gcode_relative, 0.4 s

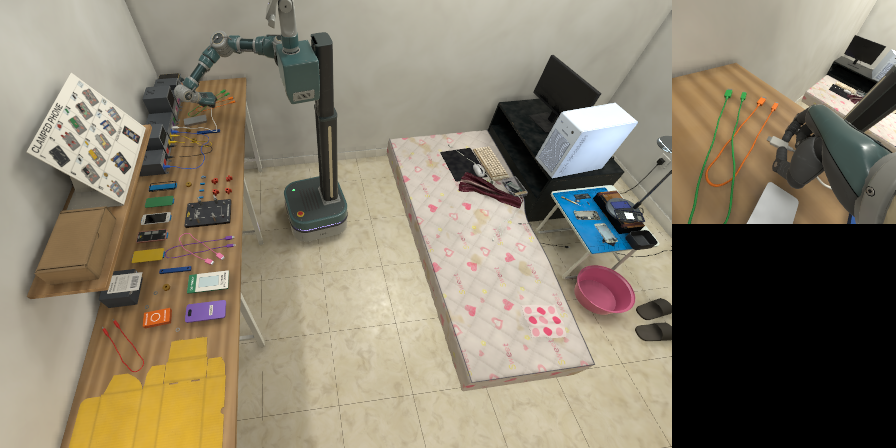R 506 -312 63, 2 -40 -91, -97 -22 7, 3, tips 19 34 106, 18 57 109, 6 46 62, -10 43 55, -22 42 51. Base. Camera 293 1606 1305, -16 -58 -80, -96 27 -1

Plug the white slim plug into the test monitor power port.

G91 G1 X56.5 Y-10.4 Z2.8 A-0.6 B0.0 C27.6 S0.0
M100 (thumb) 0.7 2.9 -1.3
M100 (index) 1.5 -2.9 -1.7
